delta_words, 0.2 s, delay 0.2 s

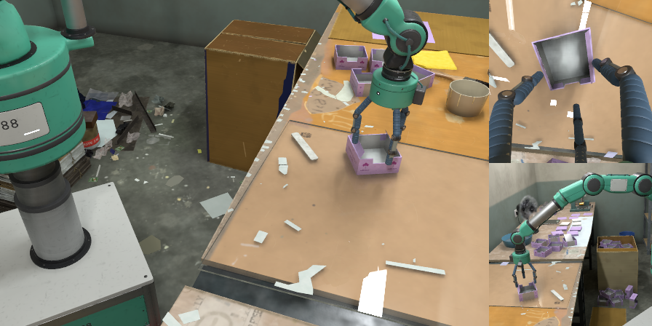R 342 667 953, 0 100 0, 82 0 58, 112. Camera 1483, 0 60 80, 100 0 0

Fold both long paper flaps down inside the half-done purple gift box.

R down 4 near 1 tipaway 0 close 40
